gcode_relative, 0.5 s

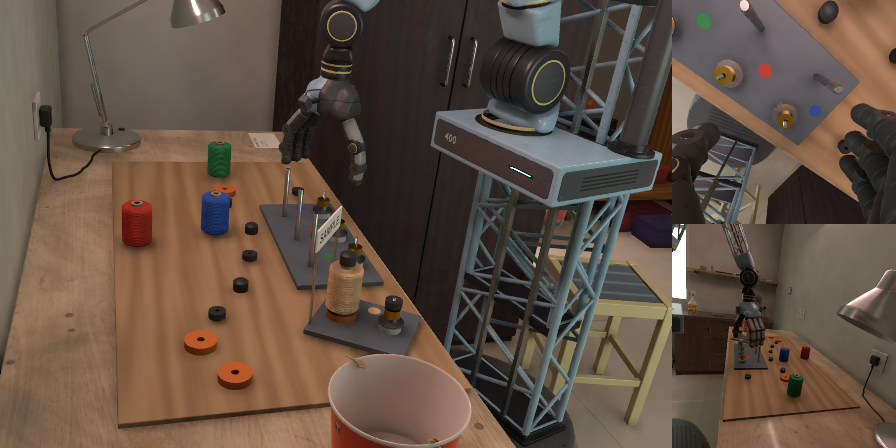R 432 -133 145, 1 -1 -100, 35 -94 1, 129, tips 0 -78 176, 30 75 178, 0 74 178, -30 75 178. Camera 1171 1009 623, -52 -75 -41, -85 52 11

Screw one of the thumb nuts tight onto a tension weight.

G91 G1 X69.3 Y54.3 Z23.5 A0.4 B0.1 C5.5 S97.7
M100 (thumb) 0.0 10.8 -0.5
M100 (index) 0.0 -17.5 0.2
M100 (middle) 0.0 -17.7 0.2
M100 (ring) 0.0 -17.9 0.2
